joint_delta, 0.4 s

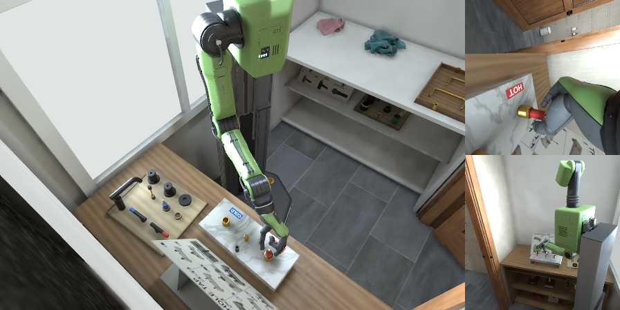R joints 6 -1 86 -41 -60, 572 -186 141, 43 -52 -74, 72 70 -6, 20, tips 15 23 124, 15 72 125, 6 43 74, -10 40 66. Torso joints 932. Camera 899 -415 1160, -58 20 -79, 37 93 -3

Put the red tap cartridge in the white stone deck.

R502499575423500500t500500500i500500500m500500501r500500500
